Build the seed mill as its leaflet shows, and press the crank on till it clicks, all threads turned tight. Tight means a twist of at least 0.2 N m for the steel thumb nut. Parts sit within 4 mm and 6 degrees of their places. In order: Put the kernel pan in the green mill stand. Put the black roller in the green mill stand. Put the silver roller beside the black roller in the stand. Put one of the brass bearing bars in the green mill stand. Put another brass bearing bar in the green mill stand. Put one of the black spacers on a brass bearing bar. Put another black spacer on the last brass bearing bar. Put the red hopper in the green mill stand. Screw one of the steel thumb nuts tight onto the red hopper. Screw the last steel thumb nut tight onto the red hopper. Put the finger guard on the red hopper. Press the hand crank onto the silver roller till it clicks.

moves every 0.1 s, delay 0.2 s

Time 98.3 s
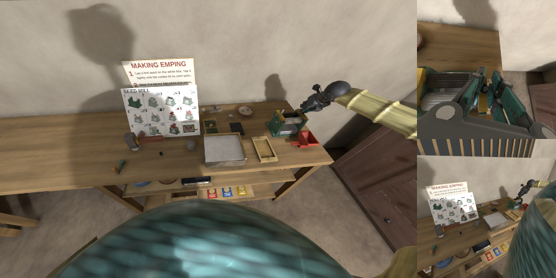C550 R646629414511582557599499483016e680572269

hold
hold
R499497500
R500494500
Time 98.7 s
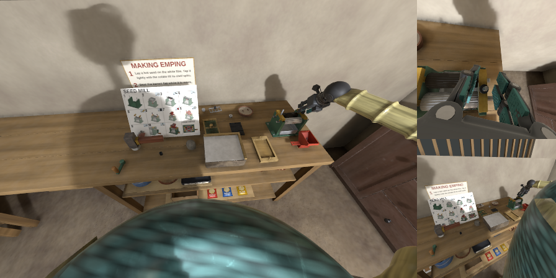C550 R646630414511582556599499483038e680572269

R499487500e500499500
R496480499e500499500
R490477497500499500500
R483477495499497499500
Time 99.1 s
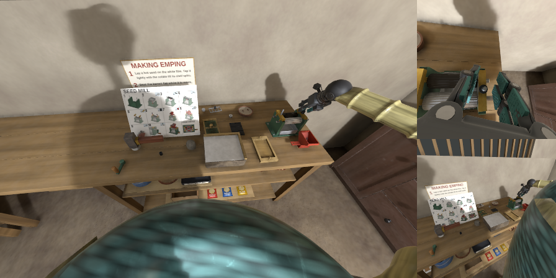C550 R646627414511582556599499483038e680572269

R474480494499495499500
R465484492498493499500
R456490489497491498500
R449496487497489498500
